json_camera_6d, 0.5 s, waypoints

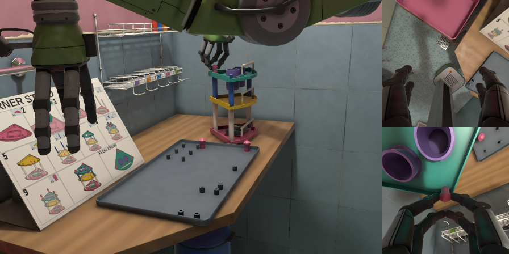R 77 -233 1350, -13 86 49, -82 18 -54, 18, tips 19 -17 146, 18 17 146, -18 7 142, -18 -7 142. L -176 2 537, 4 96 27, -10 -27 96, 126, tips 18 74 147, 18 -74 147, -18 -74 147, -18 74 147. Base. Camera 409, -4 -96 -27
{"right": {"position": [0.077, -0.233, 1.350], "rotation": [0.558, 0.474, -0.681, -0.819, 0.183, -0.543], "gripper": 0.018, "thumb": [0.019, -0.017, 0.146], "index": [0.018, 0.017, 0.146], "middle": [-0.018, 0.007, 0.142], "ring": [-0.018, -0.007, 0.142]}, "left": {"position": [-0.176, 0.002, 0.537], "rotation": [-0.994, 0.061, -0.087, -0.100, -0.265, 0.959], "gripper": 0.126, "thumb": [0.018, 0.074, 0.147], "index": [0.018, -0.074, 0.147], "middle": [-0.018, -0.074, 0.147], "ring": [-0.018, 0.074, 0.147]}, "base": [0.000, 0.000, 0.000]}

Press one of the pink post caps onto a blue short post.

{"right": {"position": [0.078, -0.222, 1.352], "rotation": [0.558, 0.474, -0.681, -0.819, 0.183, -0.544], "gripper": 0.002, "thumb": [0.019, 0.009, 0.133], "index": [0.018, -0.018, 0.127], "middle": [-0.018, -0.016, 0.129], "ring": [-0.018, 0.016, 0.129]}, "left": {"position": [-0.176, 0.002, 0.537], "rotation": [-0.994, 0.062, -0.087, -0.100, -0.266, 0.959], "gripper": 0.126, "thumb": [0.018, 0.074, 0.147], "index": [0.018, -0.074, 0.147], "middle": [-0.018, -0.074, 0.147], "ring": [-0.018, 0.074, 0.147]}, "base": [0.000, 0.000, 0.000]}
